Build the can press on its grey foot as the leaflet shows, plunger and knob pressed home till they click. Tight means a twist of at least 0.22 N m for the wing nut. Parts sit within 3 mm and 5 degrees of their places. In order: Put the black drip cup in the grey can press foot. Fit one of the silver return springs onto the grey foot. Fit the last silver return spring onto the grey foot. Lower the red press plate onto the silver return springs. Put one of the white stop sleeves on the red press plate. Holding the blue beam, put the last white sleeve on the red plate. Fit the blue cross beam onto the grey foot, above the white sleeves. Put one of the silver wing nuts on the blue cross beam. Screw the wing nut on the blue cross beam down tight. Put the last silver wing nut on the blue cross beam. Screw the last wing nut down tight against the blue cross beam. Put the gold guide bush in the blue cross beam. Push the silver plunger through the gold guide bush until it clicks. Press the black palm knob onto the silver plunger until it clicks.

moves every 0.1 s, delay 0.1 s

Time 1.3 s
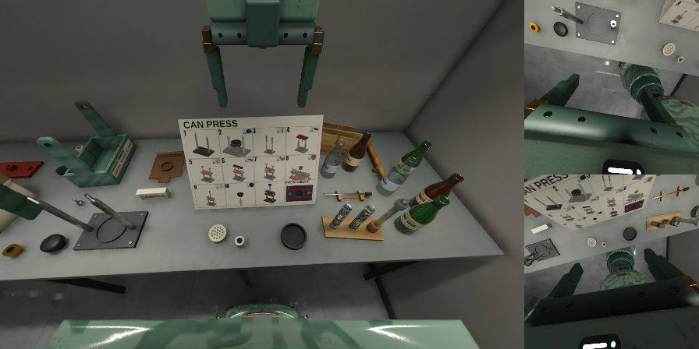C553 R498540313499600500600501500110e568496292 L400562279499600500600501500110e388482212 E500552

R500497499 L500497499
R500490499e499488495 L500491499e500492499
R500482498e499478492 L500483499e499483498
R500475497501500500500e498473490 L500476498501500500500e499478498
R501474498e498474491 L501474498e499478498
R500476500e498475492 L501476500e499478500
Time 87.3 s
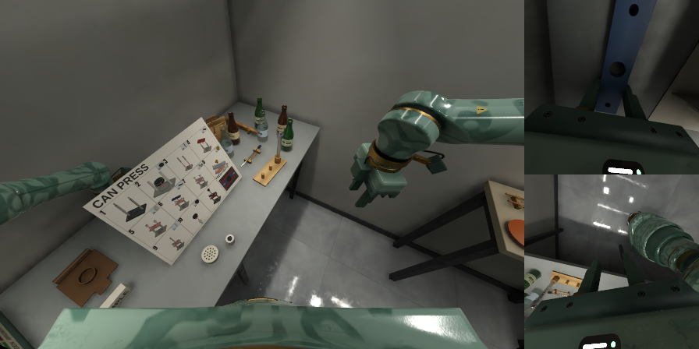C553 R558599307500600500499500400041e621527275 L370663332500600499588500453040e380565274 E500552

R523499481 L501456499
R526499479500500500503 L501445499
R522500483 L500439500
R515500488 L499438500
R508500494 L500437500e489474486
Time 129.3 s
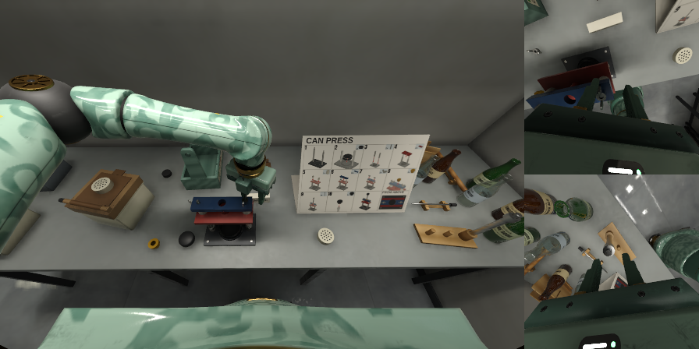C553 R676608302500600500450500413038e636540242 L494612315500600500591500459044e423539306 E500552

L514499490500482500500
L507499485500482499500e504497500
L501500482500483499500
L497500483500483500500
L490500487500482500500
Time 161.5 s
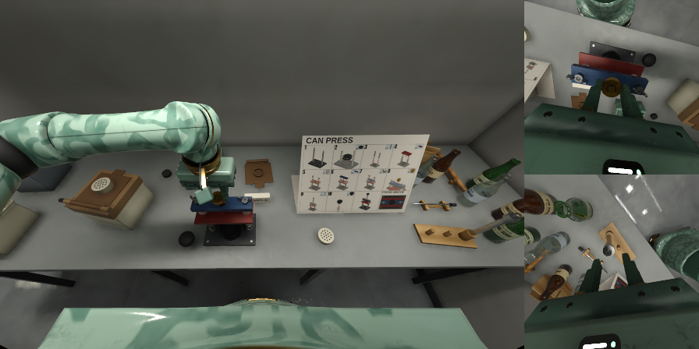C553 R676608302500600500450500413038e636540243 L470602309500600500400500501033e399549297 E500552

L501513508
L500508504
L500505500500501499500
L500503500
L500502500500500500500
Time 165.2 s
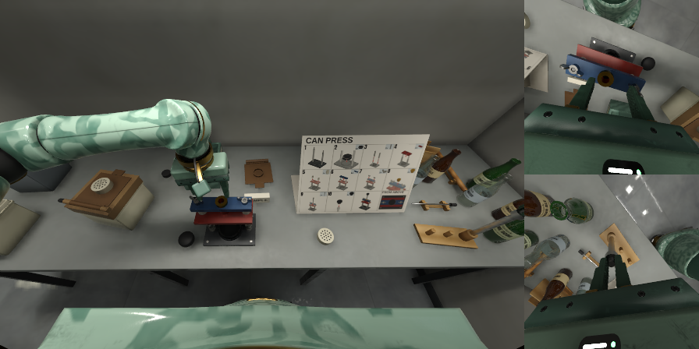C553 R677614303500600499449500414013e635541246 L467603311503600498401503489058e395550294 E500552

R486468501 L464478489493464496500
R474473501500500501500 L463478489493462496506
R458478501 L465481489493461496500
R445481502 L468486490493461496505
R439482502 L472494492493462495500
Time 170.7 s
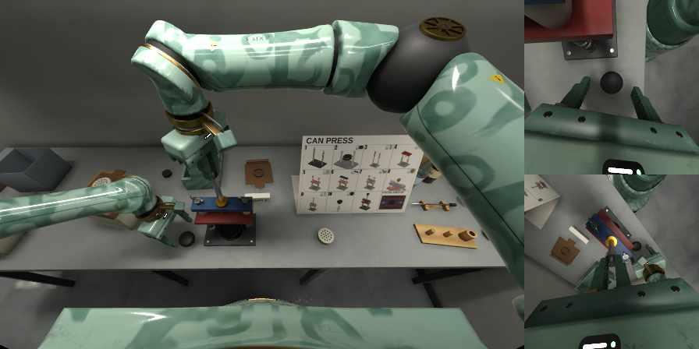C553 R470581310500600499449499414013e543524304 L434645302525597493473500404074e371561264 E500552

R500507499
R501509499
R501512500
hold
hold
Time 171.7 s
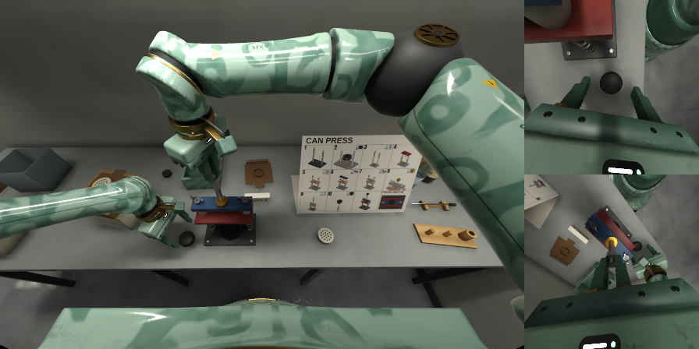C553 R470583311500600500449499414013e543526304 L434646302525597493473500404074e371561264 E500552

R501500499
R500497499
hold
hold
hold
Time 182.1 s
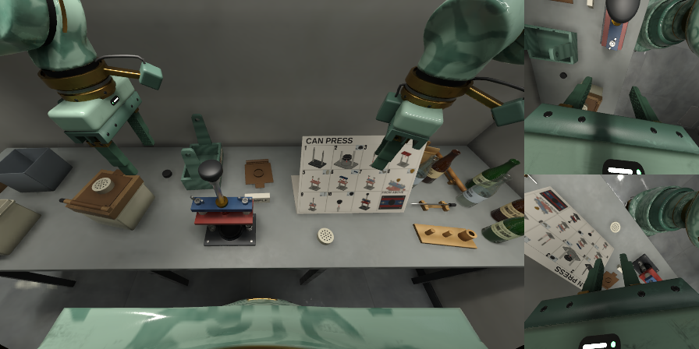C553 R557568309500600500449500414030e620520274 L440565310500600500499500400068e377522276 E500552

L500500499
hold
hold
hold
hold
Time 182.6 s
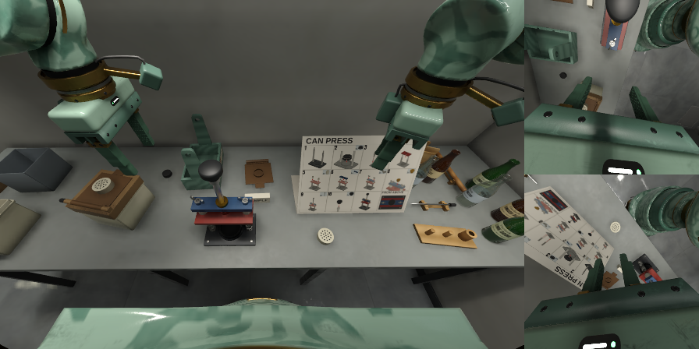C553 R557568309500600500449500414030e620520274 L440565310500600500499500400068e377522276 E500552

done
